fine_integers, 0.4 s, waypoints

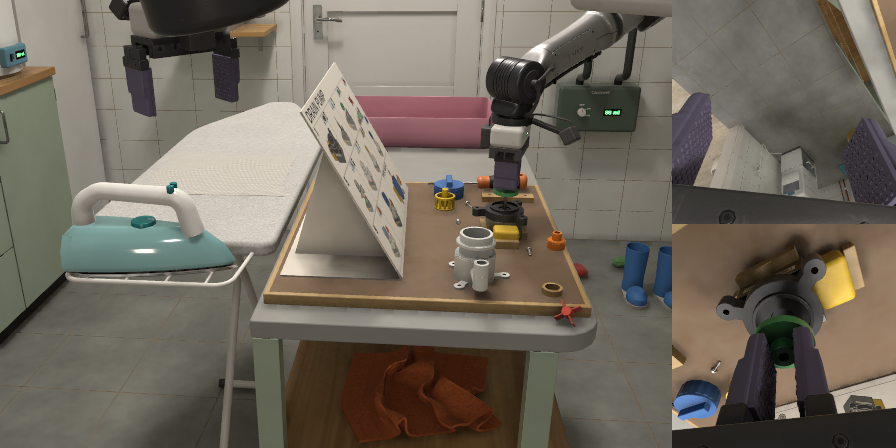R 354 -131 117, 1 1 -100, -47 88 0, 17. L 360 466 351, 0 0 -100, 0 -100 0, 94. Base. Camera -378 854 523, 72 -59 -38, -64 -77 -1
35385,-13076,11677,-7620,30385,61,1653,36006,46607,35075,31414,17,-9,9400,0,0,0

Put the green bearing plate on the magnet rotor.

35369,-13138,9711,-7624,30380,56,8,36027,46620,35092,31414,17,-8,9400,-5,1,3
